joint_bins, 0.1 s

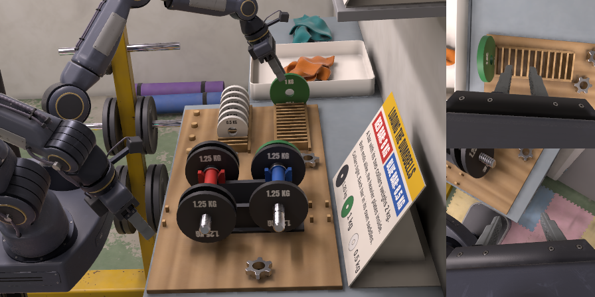R joints 5 -17 -17 121 -1 54 -61, 327 -318 1072, 36 25 -90, 57 -82 0, 69. L joints 26 34 -2 66 -5 48 -29, 603 487 1008, 43 0 -90, 0 -100 0, 29. Torso joints 519. Base. Camera 607 -1432 1853, -8 87 -49, 100 6 -7

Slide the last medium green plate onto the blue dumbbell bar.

128 128 128 128 128 128 128 159 136 136 130 112 131 136 120 67 128 128 128 128
